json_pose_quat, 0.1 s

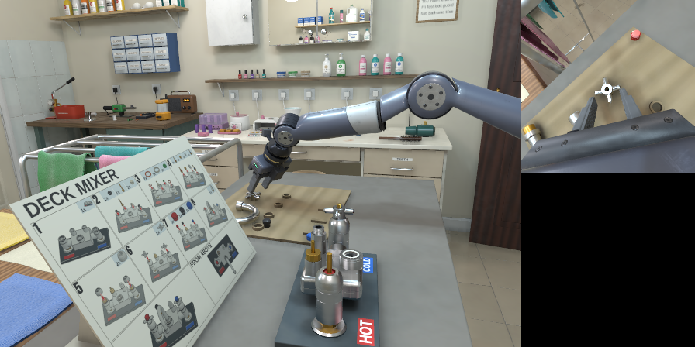R 851 -95 57, 51 -30 -81, -51 -86 0, 44. Base. Camera 473 920 416, 33 -90 -28, -94 -33 -4
{"arm": {"position": [0.851, -0.095, 0.057], "rotation": [0.081, 0.917, -0.250, 0.299], "gripper": 0.044}, "base": [0.000, 0.000, 0.000]}

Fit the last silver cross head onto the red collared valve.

{"arm": {"position": [0.851, -0.095, 0.050], "rotation": [0.078, 0.920, -0.247, 0.294], "gripper": 0.038}}
